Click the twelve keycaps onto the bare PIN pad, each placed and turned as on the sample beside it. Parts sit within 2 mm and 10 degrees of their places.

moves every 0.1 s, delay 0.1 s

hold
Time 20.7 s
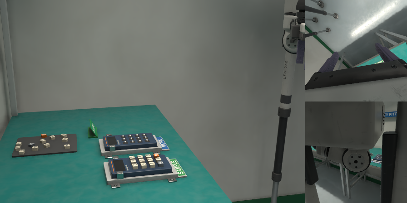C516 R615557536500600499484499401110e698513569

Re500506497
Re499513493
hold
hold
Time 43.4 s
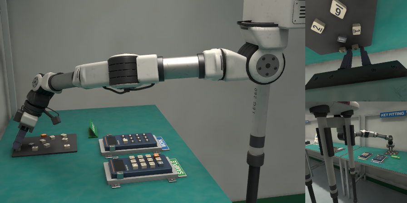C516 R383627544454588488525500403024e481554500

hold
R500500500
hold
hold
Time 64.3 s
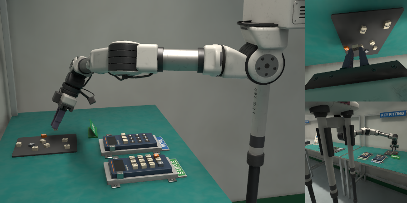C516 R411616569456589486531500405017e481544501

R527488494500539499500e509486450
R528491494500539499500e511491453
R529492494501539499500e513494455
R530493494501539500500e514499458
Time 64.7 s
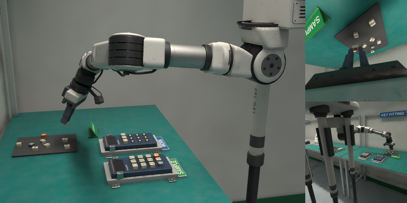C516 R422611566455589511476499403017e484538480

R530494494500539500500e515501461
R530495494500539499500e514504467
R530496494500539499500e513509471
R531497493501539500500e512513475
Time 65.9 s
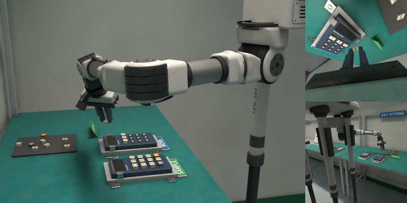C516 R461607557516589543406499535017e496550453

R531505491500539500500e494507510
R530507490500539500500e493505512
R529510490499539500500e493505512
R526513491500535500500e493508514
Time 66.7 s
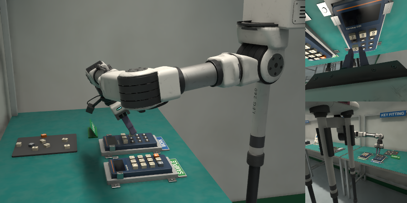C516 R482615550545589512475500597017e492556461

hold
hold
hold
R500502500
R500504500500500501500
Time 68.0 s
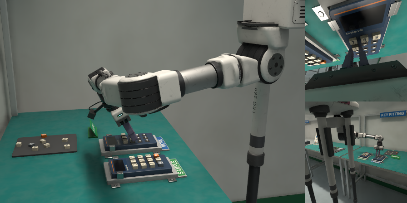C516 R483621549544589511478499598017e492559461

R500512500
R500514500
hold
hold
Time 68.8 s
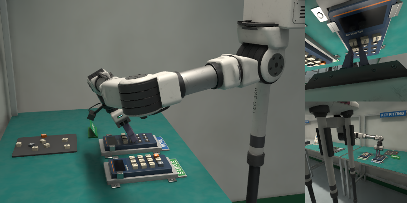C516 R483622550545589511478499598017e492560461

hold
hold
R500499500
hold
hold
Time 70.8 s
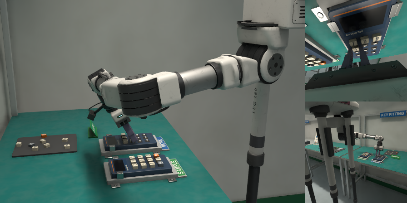C516 R483622550545589510478500598020e492560461

R486477501500489500500
R475478503500479500504e503489492
R464482504500469500500e504491491
R458486504500462500500e505492490
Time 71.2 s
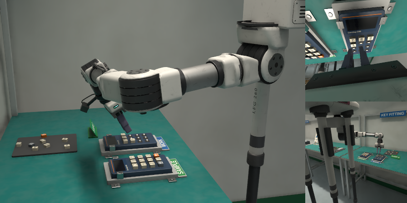C516 R476613550541589520458499591020e493556459

R454489504500459500500e506494489
R453491503500459500500e505493491
R452494504500460500500e502494496
R452496503500459500500e502492496
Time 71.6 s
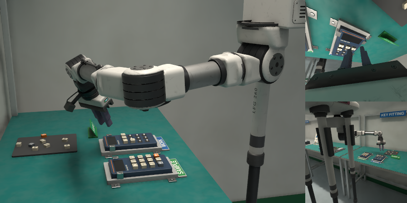C516 R457608552524589539415500553024e494554455

R452497503500459500500e501491498
R451498502500459501500e499488501
R452499503500459501500e495487507
R452501503500459500500e493485512
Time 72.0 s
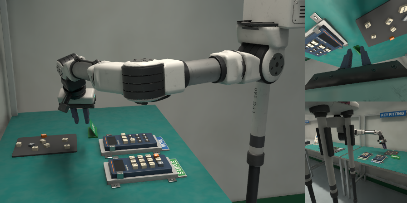C516 R436607553498589546400500497024e494550455

R452501502500459500500
R452502502500459501500
R452503502500459501500
R453505501500459500500e486486533
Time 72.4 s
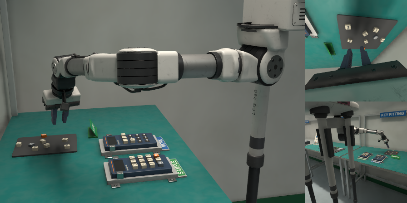C516 R416607553473589538419500442024e491544462

R453506501500459500500e484489541
R453507501499459501500e484494548
R454511501499459501500e485503554
R455513501499460501500
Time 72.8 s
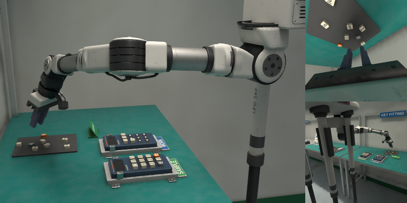C516 R397610554457589517465501406024e485540478

R462517501499465501500
R470520501499472500500
R482520500499483500500
R493517500500492501500
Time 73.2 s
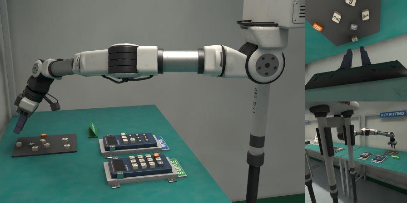C516 R382617554454589496510500401024e481547502

R499510500
R500504500
hold
hold
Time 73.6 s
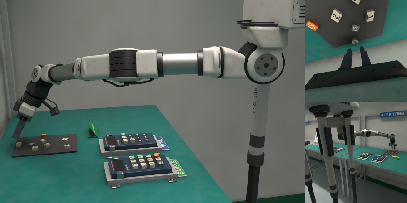C516 R381620554453588494514501401024e481551507

R501506500
R500511499
R500513499
R500511500
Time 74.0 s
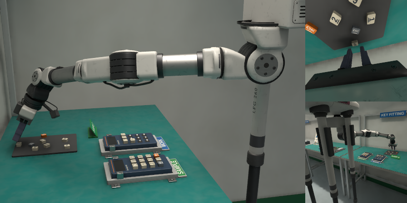C516 R381623554453588494514501401024e481552507

R500509500
R500506500
hold
hold
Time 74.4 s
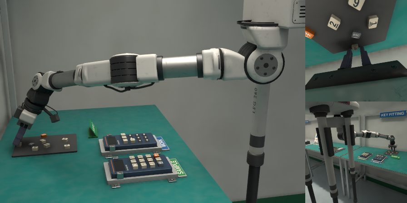C516 R381626554453588494514501401024e481554508

R500500501500500500476
hold
hold
hold
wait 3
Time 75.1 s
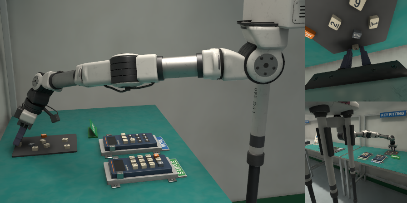C516 R381627554453588494514501401024e481555508

hold
hold
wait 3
R501493500
R503484500500503499500e499485492
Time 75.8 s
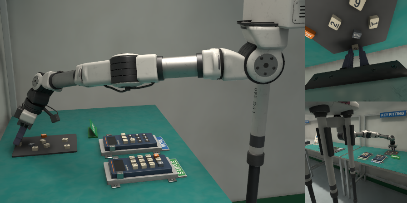C516 R381627554453588494514501401017e481555508

R510476500500512499500
R520474500500522500500
R532476501500531500500
R540480502500537499500e509481442
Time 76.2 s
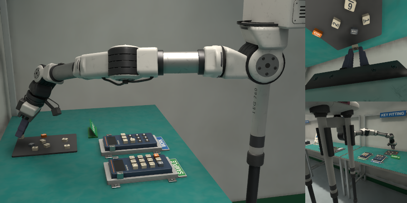C516 R385618554453588501498500400017e481547497

R544483503500541499500
R546487503501542499500
R547490504501542499500e514505457
R548492503501542500500e513508464
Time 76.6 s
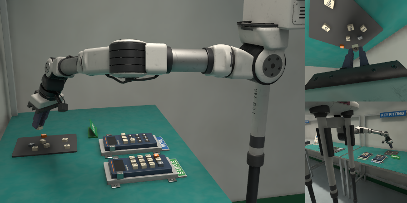C516 R402611555461588525445500416017e485542475

R548493503501542500500e512509471
R549495503501542499500
R549497503500542499500
R549497502500542500500e506515488
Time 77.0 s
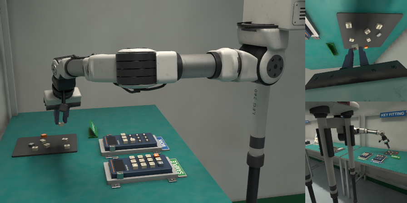C516 R422608556481588543408500461017e491545462

R549498501501542500500e503513494
R549499501501542499500e502511497
R549502501500542499500e499513503
R549503501500542499500e498510505
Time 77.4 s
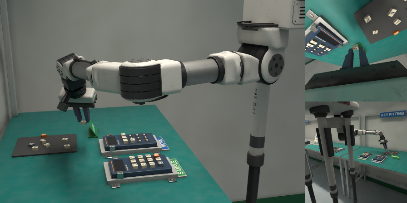C516 R440607556505588547401499512017e493551458

R549504500500542499500e497507507
R548505500500541499500e494506512
R547507500500541499500e494506513
R545510499500540500500e493505515
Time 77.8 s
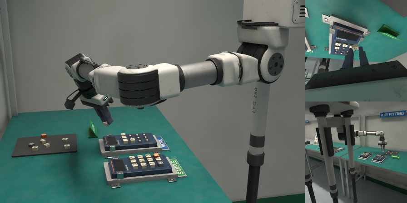C516 R463608557534588533430500571017e491554461

R540513499500534500500e494507514
R532516499500527500500e495506512
R520517500500516499500
R509515500500507500500
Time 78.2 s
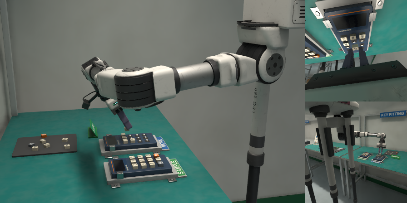C516 R479614556545588513472500596017e489557466

R502510500
R500503500500500500500
hold
hold
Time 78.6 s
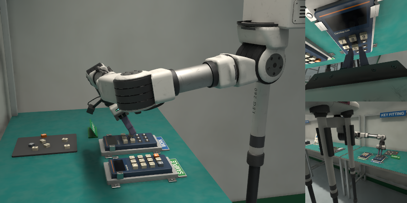C516 R482618556546588510479500598017e489559467

R500502500
R500504500
R500505501
R500504501
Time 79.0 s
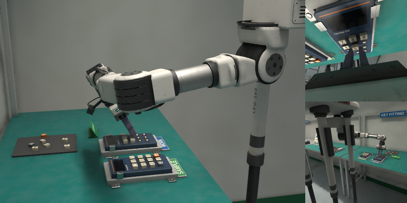C516 R482619556546588510478500598017e489559467

R500503500
R500503500
R500504500
R500504500
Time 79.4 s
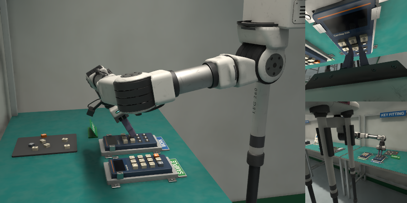C516 R482620557546588510478500598017e489560468

hold
hold
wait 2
R500500501500500500510
R500500501500500500503
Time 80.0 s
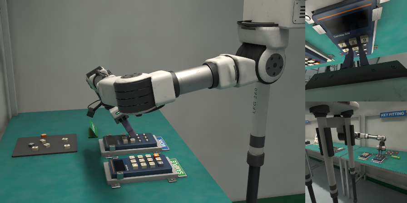C516 R482621557547588510478500598017e489561468

hold
hold
hold
hold
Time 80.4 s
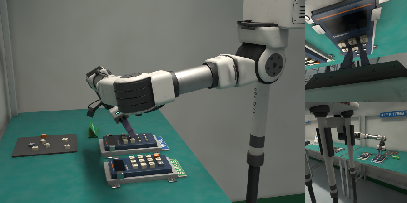C516 R482621557547588510478500598020e489561468

hold
hold
hold
R500498500
R500496500
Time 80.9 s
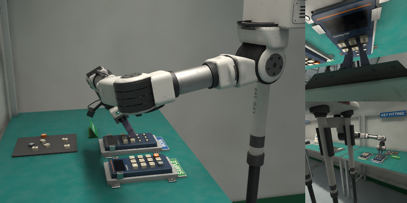C516 R482621557547588510478500598020e489561468

R500494500
R500495500
hold
hold
